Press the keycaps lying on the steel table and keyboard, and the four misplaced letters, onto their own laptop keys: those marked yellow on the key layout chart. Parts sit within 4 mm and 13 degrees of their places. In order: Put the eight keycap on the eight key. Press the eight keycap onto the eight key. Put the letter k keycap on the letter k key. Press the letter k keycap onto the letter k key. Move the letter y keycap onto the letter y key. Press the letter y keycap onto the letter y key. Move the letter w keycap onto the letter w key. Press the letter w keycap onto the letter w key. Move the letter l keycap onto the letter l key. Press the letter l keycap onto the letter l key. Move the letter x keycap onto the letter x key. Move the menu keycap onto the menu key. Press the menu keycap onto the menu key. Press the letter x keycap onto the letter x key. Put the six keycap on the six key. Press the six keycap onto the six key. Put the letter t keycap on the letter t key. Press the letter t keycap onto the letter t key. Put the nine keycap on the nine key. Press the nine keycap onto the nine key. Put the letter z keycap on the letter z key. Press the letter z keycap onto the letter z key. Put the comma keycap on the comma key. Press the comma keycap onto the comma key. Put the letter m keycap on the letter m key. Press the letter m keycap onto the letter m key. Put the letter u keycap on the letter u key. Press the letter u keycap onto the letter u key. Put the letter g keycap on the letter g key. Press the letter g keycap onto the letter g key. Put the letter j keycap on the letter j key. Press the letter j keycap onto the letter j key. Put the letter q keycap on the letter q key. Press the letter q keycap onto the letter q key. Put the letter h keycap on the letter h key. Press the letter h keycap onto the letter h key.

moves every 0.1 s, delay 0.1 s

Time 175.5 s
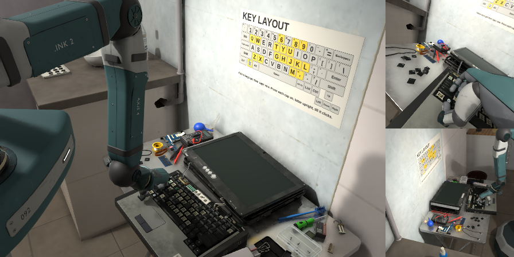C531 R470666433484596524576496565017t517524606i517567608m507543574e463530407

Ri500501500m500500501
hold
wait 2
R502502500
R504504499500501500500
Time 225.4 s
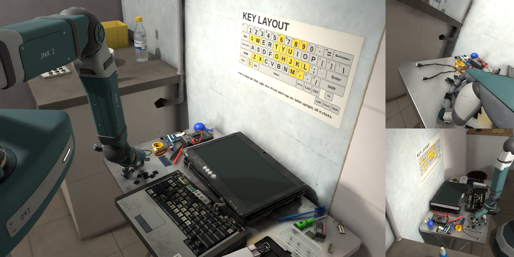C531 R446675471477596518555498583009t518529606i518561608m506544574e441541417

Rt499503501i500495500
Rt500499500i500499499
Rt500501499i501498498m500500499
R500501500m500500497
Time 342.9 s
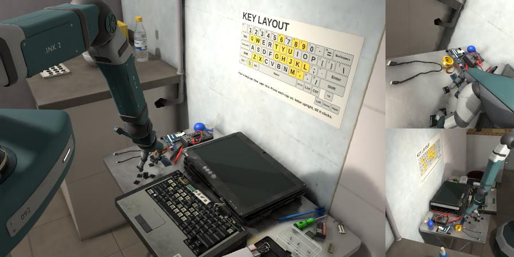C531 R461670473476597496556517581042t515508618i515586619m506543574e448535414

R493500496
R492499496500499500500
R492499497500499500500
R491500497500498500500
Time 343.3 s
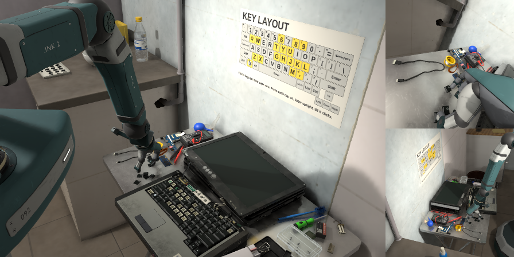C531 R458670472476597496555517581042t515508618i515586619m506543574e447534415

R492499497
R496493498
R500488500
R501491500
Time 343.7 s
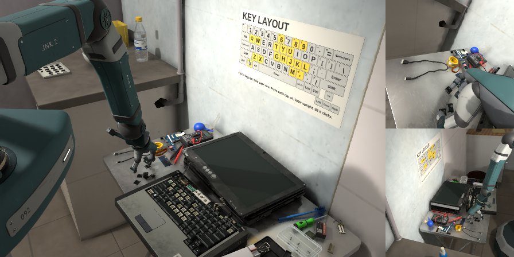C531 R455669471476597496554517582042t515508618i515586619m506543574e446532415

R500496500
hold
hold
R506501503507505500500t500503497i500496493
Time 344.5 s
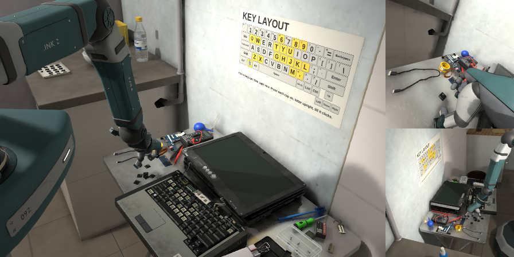C531 R460667474476596515563504577027t516517609i516575609m506543574e448533414

Rt501503499
hold
hold
Rt500502500
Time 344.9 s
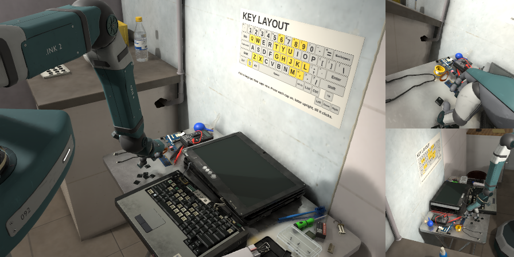C531 R462667475476594525567497574018t517523606i517569607m506543574e449536414

Rt500503500
Rt500502500
R500500500500500500500i500497500m500500499
R500501500i500500501m500501500
R497507502504504503500t500501500i500498500m500500499
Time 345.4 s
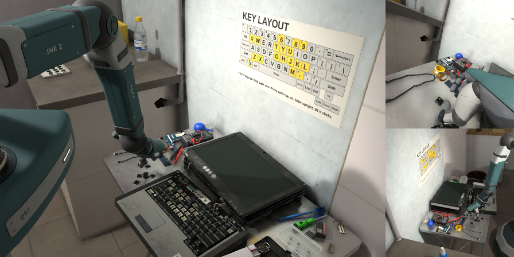C531 R462667475477594525567497574015t517525606i517568607m506543574e449536414

R494513505507507506500i500501500m500500501
R494515505507507506500
R495513503506505505500
R497510501
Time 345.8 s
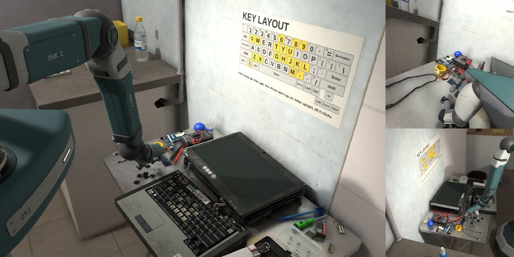C531 R460672477473590534573496568014t517526606i517568608m506543574e448542415

R499508500
R500505500
R500502499500500500500
Rt500499501
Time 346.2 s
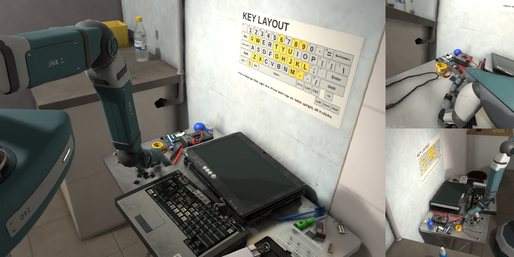C531 R459675478471588537575496567014t518527605i517568608m506543575e447546414

hold
Rt500504501i501495500
hold
hold
Ri500495500
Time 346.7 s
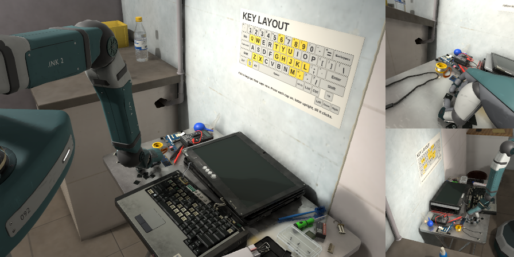C531 R459675478471588537575496566009t518530606i518564608m506543575e447546415

Ri500495500
Rt499502500i500495500
Rt499503500i500495500
Rt499499500i500499499m500500499
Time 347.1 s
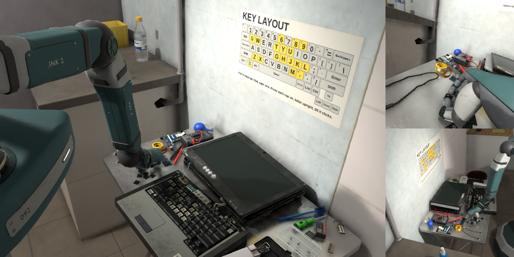C531 R459675478471588538575496566006t518531606i518560608m506543575e447546415

Rt499501499i500497498m500500497
hold
Rm500500497
Rm500500497
Rm500500497
Rm500500497
hold
Rm500500497
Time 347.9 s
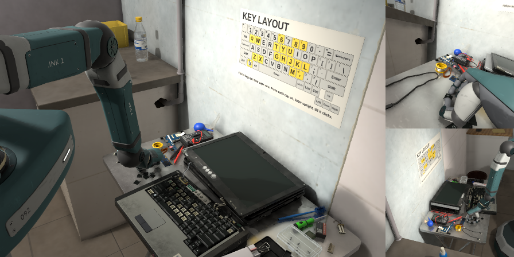C531 R459675478471588538575496566005t518531605i518560608m506544568e448546414

R500501500499499499500
R499501500496495496500
R498501501492490493500
R498501502490487491500
R498501502490486490500
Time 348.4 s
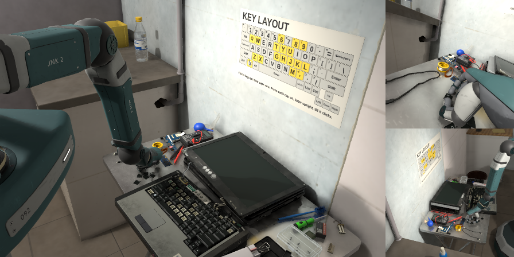C531 R459675478474592530569496572005t519531605i518560607m506544566e447545415

R497501502491486490500
R497501502492486491500
R497501501493486490500
R498501501494486491500
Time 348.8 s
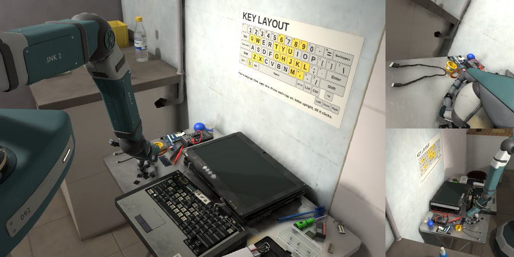C531 R458675478483598513552498585005t518532605i518560607m506544566e446543415

R499501500496491494500
R499501500
hold
hold
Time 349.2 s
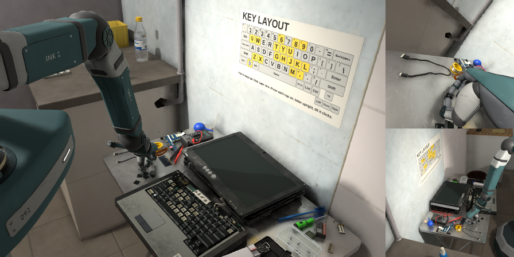C531 R458675478491599506540498592005t518532605i518559607m506544566e445542415

Rt500501500i500499500
Rt500501500
Rt500499500i500501500
Rt500496502i500503500
Rt499494502i499505500
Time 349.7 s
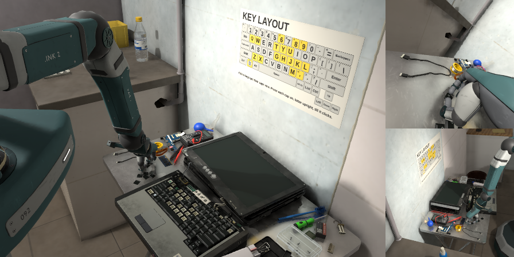C531 R458675478491599506540498592005t518532605i518560607m506544566e445542415

Rt499492502i499508500m500500504
R500501499t499492502i499506500m500500506
Rt500494500m500500506
Rt500495500m500500504
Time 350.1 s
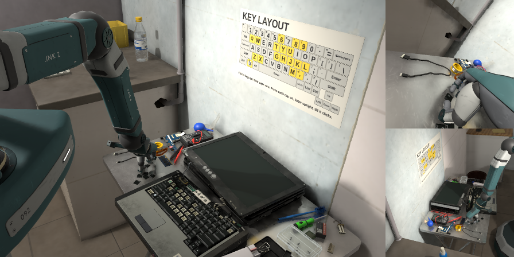C531 R458675478491599505540499592015t517526606i517567607m506543569e445542415

Rm500500503
hold
hold
R500500499501503502500t500502501i500496500
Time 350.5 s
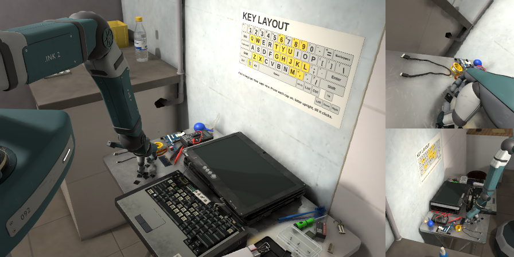C531 R458675478491599505540499592018t517522606i517568607m506543574e445542415

R501500499502507504500t500503501
R502500499503508505500t500504501i500496501
R501500499503507505500t501504500i501496500
R501501499502504503500t501504500i501495500
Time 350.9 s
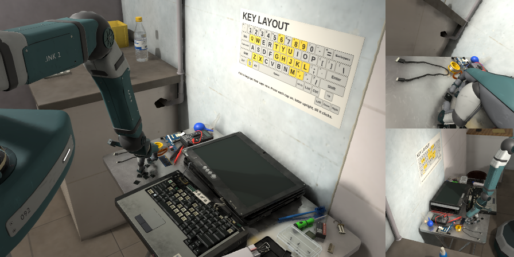C531 R458675478486599509548499588014t517525606i518564608m506543574e446542415

Rt501504500i501495500
Rt500504500i500495500
R500501500t500504500i500495500
Rt500504500i501495500
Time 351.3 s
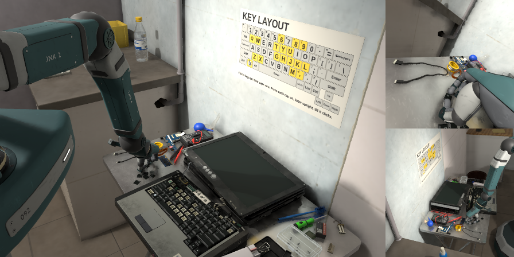C531 R458675478484598511551499586007t518529606i518559608m506543574e446542415

Rt500500499i501498499
Rt500501499m500500498
Ri500498498m500500497
R500498500m500500497
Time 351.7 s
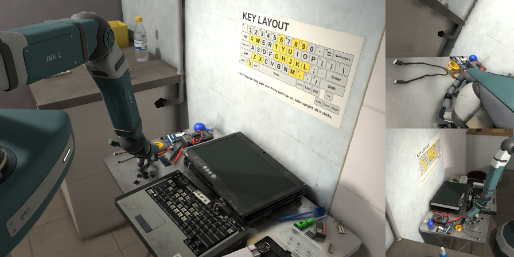C531 R458675478484598511550499586006t518530606i519558608m507543573e446542415

R500493500m500500497
R501484500
R501478500
R500485500m500500498
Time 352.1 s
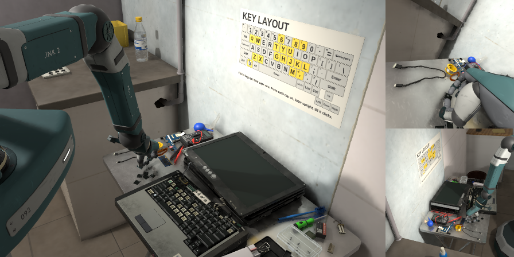C531 R458670478484598511551498586006t518530607i518559608m507543570e446539415

hold
hold
hold
R508488484500502500500
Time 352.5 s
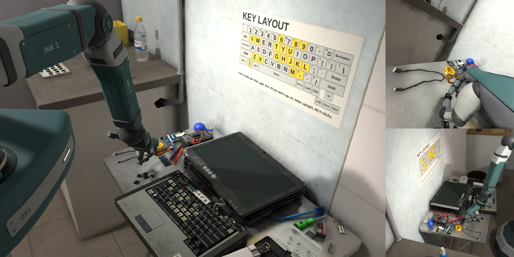C531 R458668478484598511550498586006t518530607i518559608m507543568e446535415

R516478469500504499500
R521483460499505499500
R523494455498506499500
R524500454498506499500
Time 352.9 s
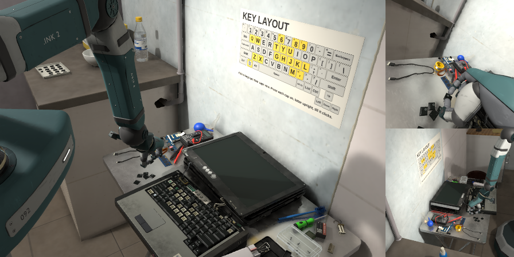C531 R465662464486598511556498583006t518530607i518559608m507543568e451526412

R525500453499506498500
R525500452499507498500
R525500453498508499500
R525501453498508499500
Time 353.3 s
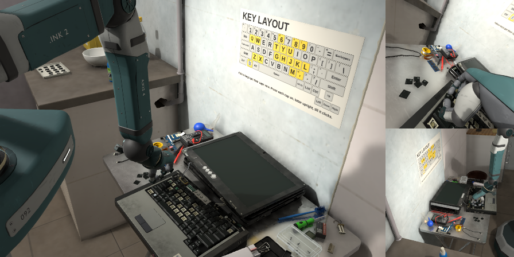C531 R476662444489599511564498577006t518530607i518559608m507543568e461523407

R525501453498509498500
R526501452498509499500
R526501452498510499500
R525506453499510499500
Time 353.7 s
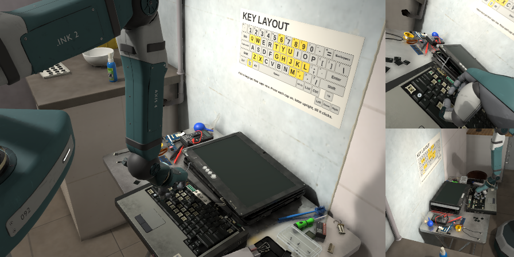C531 R486662423492599510574499567006t518530607i518559608m507543568e472522400

R523510457499509499500
R515508474499506499500
R506503490
hold
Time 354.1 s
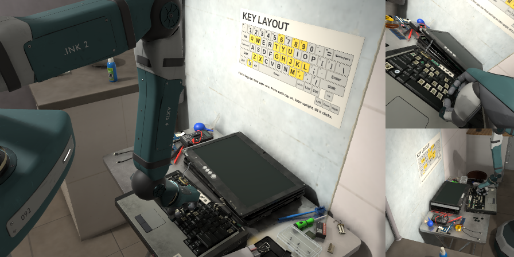C531 R493665409495599509581499559006t518530607i518559608m507543568e482526392

hold
hold
hold
hold
R500503500499499500500
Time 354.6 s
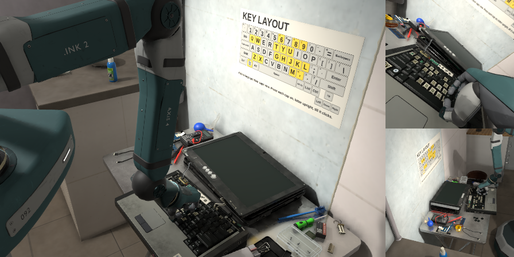C531 R494665409495599509581499559006t518530607i518559608m507543568e483526391

R501505500499498499500
R501505500
R500504500
R499503500
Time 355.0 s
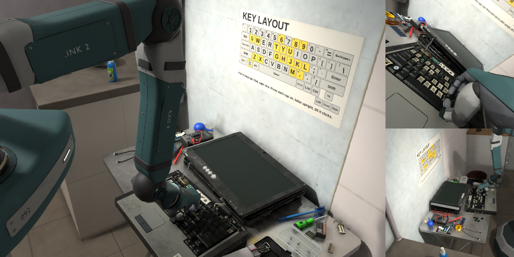C531 R494667409496600508580499560006t518530607i518559608m507543568e483527391

hold
hold
hold
hold
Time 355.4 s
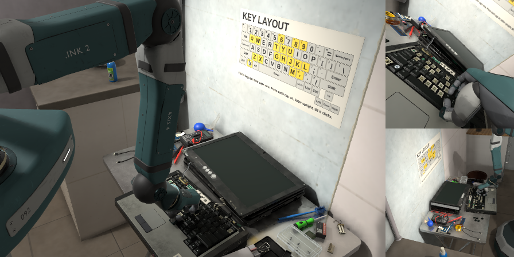C531 R494667409496600508580499560006t518530607i518559608m507543568e483528392

R499500499
R498500499
R499500500
hold
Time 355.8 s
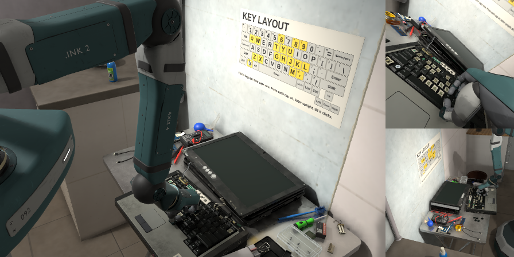C531 R493667409496600508580499560006t518530606i518559608m507543568e483528392

hold
Ri500498499
Rt500501500i500499500
Rt500499500i500501500
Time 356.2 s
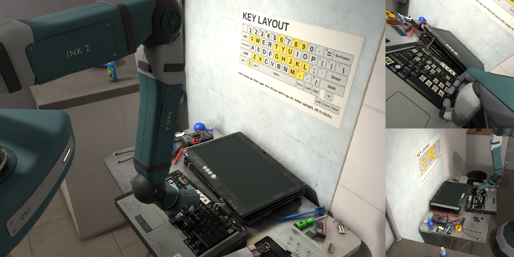C531 R494667409496600508580499560006t518530607i518559608m507543568e483528392

Rt500496500i500503500
Rt499494500i499506500
Rt499496500i499509500m500500503
Rt499499500i499506499m500500504
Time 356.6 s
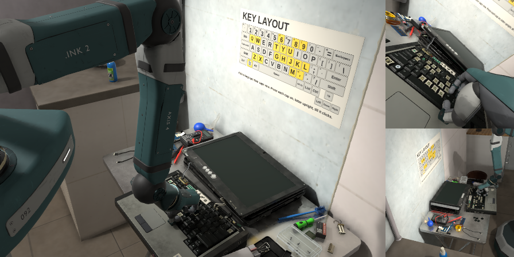C531 R494667409496600508580499560013t517526607i518563608m507543568e483528392

Rt500501500m500500505
hold
hold
R500499500m500500501
R500497500
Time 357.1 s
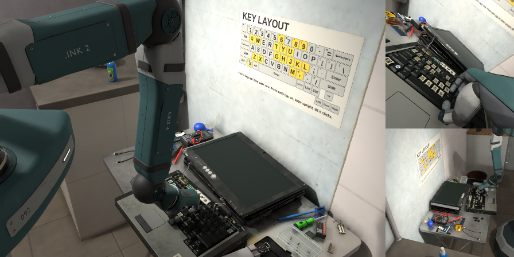C531 R494667409496600508580499560015t517526607i517567607m507543573e483528392

R499495499499500501500
R495495495497500503500
R491497492496501505500
R494499494497501504500
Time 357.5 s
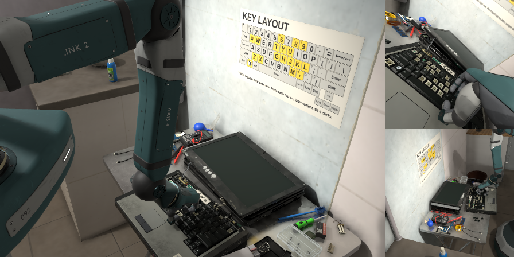C531 R492666408494600506580501560015t517526607i517568607m507543574e483525391

hold
hold
hold
hold
R497502499
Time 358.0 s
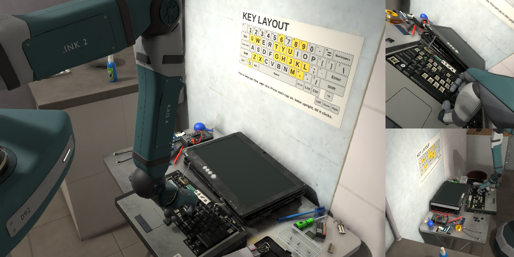C531 R491665406490599504580506559015t517526607i517568607m507543574e482524391

R495505498
R496505498
R499503499
R500502500
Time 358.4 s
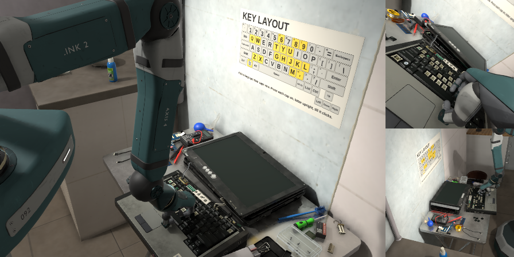C531 R489667406490599504580506559015t517526607i517567607m507543574e482526392

R500501500500500500500
hold
R499501500
Ri500501501
